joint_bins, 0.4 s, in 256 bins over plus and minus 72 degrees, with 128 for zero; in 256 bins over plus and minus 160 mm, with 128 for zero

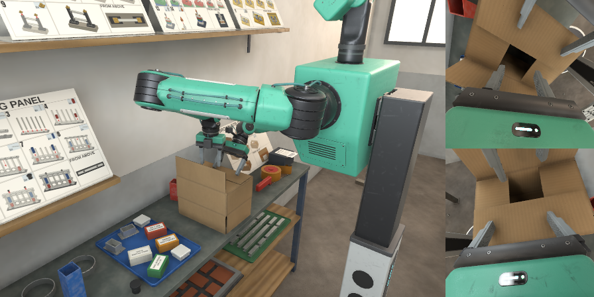R joints 50 35 -76 103 84 -49 140, 502 9 1009, -4 72 -70, 100 5 0, 109. L joints 96 28 -116 108 88 -66 12, 517 91 1066, 0 1 -100, -92 -38 0, 61. Torso joints 835. Base. Camera -259 977 1619, 58 -72 -39, -78 -63 1

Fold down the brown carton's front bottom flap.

128 128 128 128 128 128 128 253 134 135 130 139 125 127 188 131 128 128 128 128
